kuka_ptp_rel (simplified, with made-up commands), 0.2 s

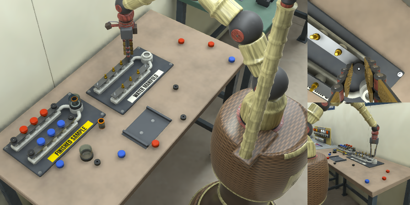R joints -4 36 23 72 0 50 139, 719 46 960, -1 0 -100, 70 -71 -1, 24. Torso joints 282. Base. Camera -358 1042 2297, 44 -48 -76, -74 -67 0

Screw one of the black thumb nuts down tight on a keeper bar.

PTP_REL {A1 -0.14, A2 -0.26, A3 0.21, A4 0.21, A5 -0.33, A6 -0.49, A7 11.16}
GRIP(0.0)
